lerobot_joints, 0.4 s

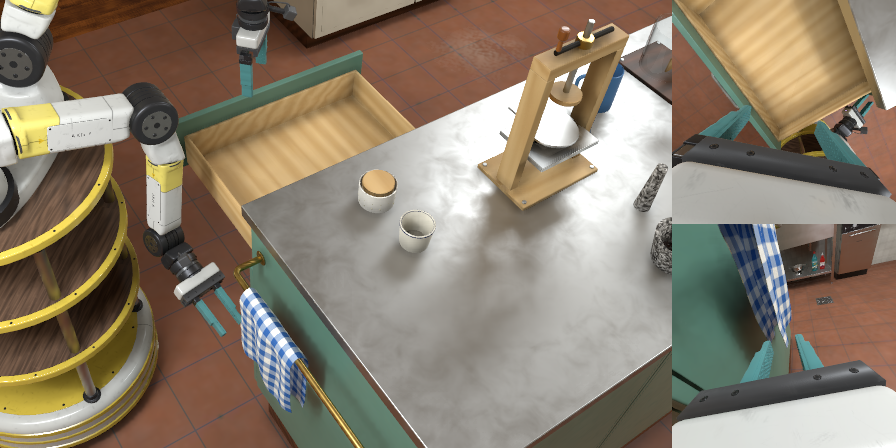R joints -42 100 -15 96 72 -63 14, 585 -87 586, 76 -53 -37, -58 -82 0, 40. L joints 16 21 -3 105 -10 51 -13, 539 337 983, 0 0 -100, 0 -100 0, 110. Camera 933 -1034 2163, -8 64 -77, 98 19 6
{"right_j1.pos": -41.6, "right_j2.pos": 100.0, "right_j3.pos": -14.8, "right_j4.pos": 96.5, "right_j5.pos": 71.9, "right_j6.pos": -63.3, "right_j7.pos": 13.6, "right_grip.pos": 36, "left_j1.pos": 16.1, "left_j2.pos": 21.1, "left_j3.pos": -3.3, "left_j4.pos": 104.9, "left_j5.pos": -9.6, "left_j6.pos": 51.3, "left_j7.pos": -13.3, "left_grip.pos": 100}

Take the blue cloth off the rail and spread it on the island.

{"right_j1.pos": -38.0, "right_j2.pos": 102.0, "right_j3.pos": -17.6, "right_j4.pos": 91.6, "right_j5.pos": 69.4, "right_j6.pos": -60.7, "right_j7.pos": 12.2, "right_grip.pos": 36, "left_j1.pos": 16.1, "left_j2.pos": 21.2, "left_j3.pos": -3.2, "left_j4.pos": 104.9, "left_j5.pos": -9.6, "left_j6.pos": 51.3, "left_j7.pos": -13.2, "left_grip.pos": 100}
